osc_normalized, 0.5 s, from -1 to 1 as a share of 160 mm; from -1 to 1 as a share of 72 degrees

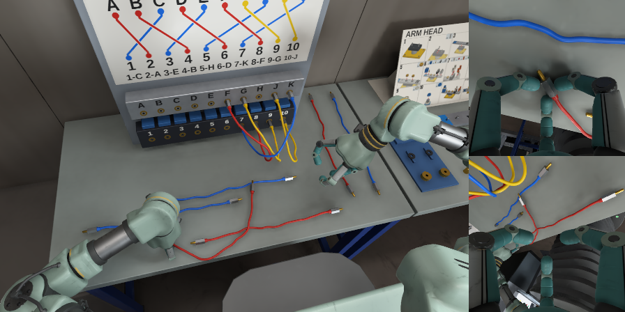R 412 -174 1034, 7 45 -89, -93 -30 -23, 42, tips 0 -29 132, 25 14 133, -25 14 133. L 390 270 851, 10 9 -99, 69 -72 0, 23, tips 0 20 133, 17 -10 133, -16 -10 132. Base. Camera 74 168 1698, 55 -16 -82, -23 -97 3

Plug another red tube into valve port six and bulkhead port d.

[0.000, 0.000, 0.000, 0.000, 0.000, 0.000, 0.41, 0.000, 0.000, 0.000, 0.000, 0.000, 0.000, 0.000, 0.000, 0.000, 0.000, 0.000, 0.000, 0.000, 0.000, 0.000, 0.97, 0.000, -0.019, -0.020, -0.038, 0.022, -0.028, 0.027, 0.020, -0.023, 0.000, 0.000, 0.000]
